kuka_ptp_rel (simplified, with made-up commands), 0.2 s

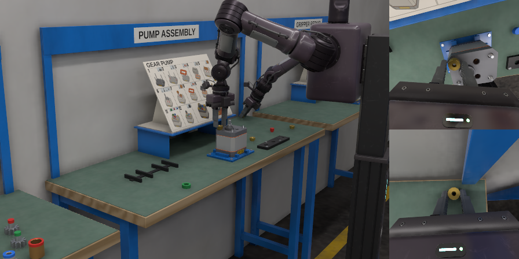R joints 84 63 -123 63 -20 5 -72, 618 -547 868, 56 -6 -83, -12 -99 -1, 25. L joints 117 24 -129 106 -58 16 -39, 464 111 984, 0 0 -100, -46 -89 0, 30. Torso joints 791. Base. Camera -281 1793 1444, 44 -86 -26, -89 -46 1

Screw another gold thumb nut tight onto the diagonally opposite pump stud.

R: PTP_REL {A1 0.95, A2 1.10, A3 -0.16, A4 1.74, A5 -0.39, A6 -0.63, A7 -0.80}
R: GRIP(11.9)
L: PTP_REL {A1 0.65, A2 0.51, A3 0.04, A4 0.25, A5 -0.34, A6 0.45, A7 -0.33}
